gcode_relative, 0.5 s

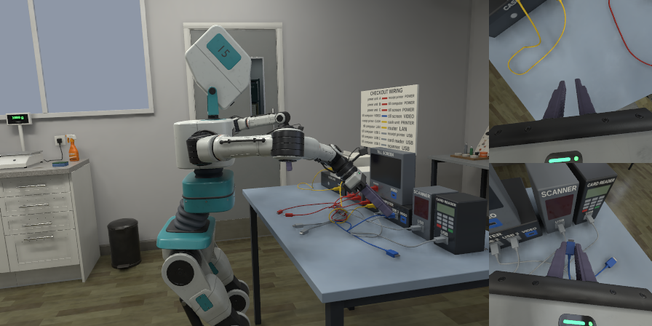R 649 -246 96, 65 -25 -71, -35 -94 0, 19. L 410 383 143, 10 -2 -99, -20 -98 0, 22. Base. Camera 192 -1325 444, -1 99 -15, 100 0 -5

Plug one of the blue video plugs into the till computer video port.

T1 G91 G1 X20.9 Y66.5 Z-26.0 A-0.6 B-1.0 C25.8 S0.0
